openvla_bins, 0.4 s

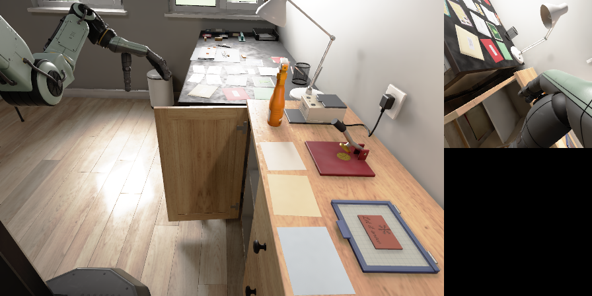R -270 -238 918, 25 90 36, 91 -35 23, 115, tips 19 -13 148, 27 125 149, 5 126 150, -16 126 145. Camera 1251, 3 -82 -57

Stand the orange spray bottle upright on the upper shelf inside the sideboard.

184 140 126 101 110 83 255 128 128 128 128 128 128 128 128 128 128 128 128
